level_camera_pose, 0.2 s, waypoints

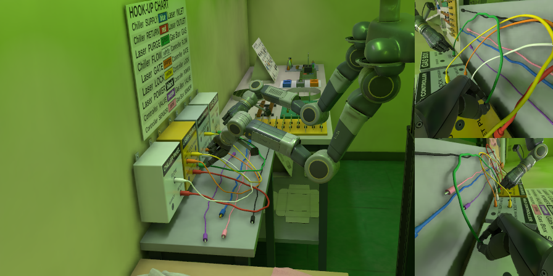R 32 645 1848, -69 71 15, -21 0 -98, 0, tips 16 35 124, 17 53 126, 7 44 68, -10 41 60, -22 41 55. L -43 646 1499, -72 69 -1, -21 -25 -95, 0, tips 15 -39 125, 16 -56 126, 6 -44 63, -10 -41 56, -22 -41 51. Base. Camera 730, -3 34 94, 100 8 0
R508661712431571515479500402000t500500500i500500500m500500500r500500500l500500500 L489661625428569499479475405000t500500500i500500500m500500500r500500500l500500500 B500500500

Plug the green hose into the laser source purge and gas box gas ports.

R504662714431571515479500402000t500507498i501491497m500500501r500499502l501499502 L484661624427568498479475405000t504469485i506531484m500499499r500499499l500500501
